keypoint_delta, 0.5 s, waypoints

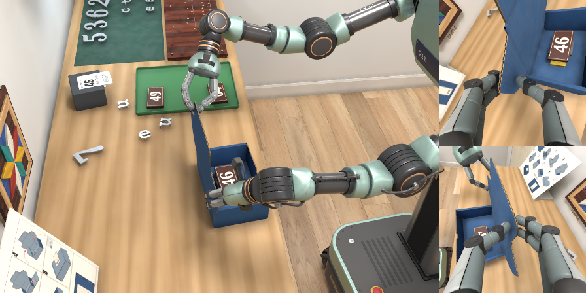R -66 867 1058, -21 60 -78, -97 -24 7, 5, tips 0 -11 146, 12 10 147, -12 10 147. L -11 974 823, -55 71 44, 82 34 46, 8, tips 0 14 145, 12 -12 146, -12 -12 147. Base. Camera 1957, 0 69 72, 100 0 0

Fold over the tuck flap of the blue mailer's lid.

R500500500495499501504501501t500523487i500480491m500481491 L500500500493497496507502504t500485495i500512496m500513496 B500500500
